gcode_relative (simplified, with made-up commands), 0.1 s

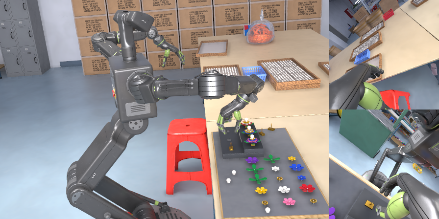R 380 -274 120, 0 0 -100, -96 26 0, 28, tips 15 25 124, 24 68 125, 7 68 125, -10 41 66, -21 39 59. L 314 456 253, 0 0 -100, -100 0 0, 96, tips 15 12 123, 21 -106 124, 4 -106 125, -13 -107 122, -28 -104 102. Base. Camera -154 -1725 815, 17 92 -35, 97 -21 -9

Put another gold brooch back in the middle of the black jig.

G4 P0
